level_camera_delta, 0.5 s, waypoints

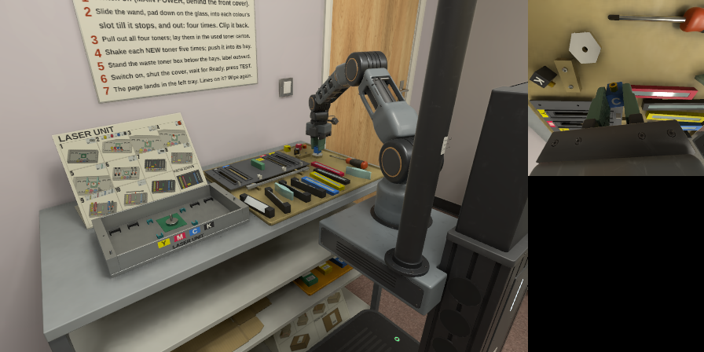R 220 417 1244, 0 100 1, 74 0 -68, 23. Base. Camera 495, -1 40 91, 100 4 0

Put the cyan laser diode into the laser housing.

R354494365499455500493 B500500500
